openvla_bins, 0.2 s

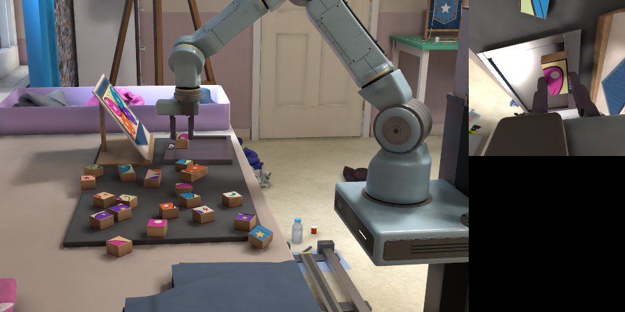R -115 -53 1545, -1 96 29, -100 0 -4, 31. Camera 482, 1 -96 -30

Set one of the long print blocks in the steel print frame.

127 135 129 129 129 128 94
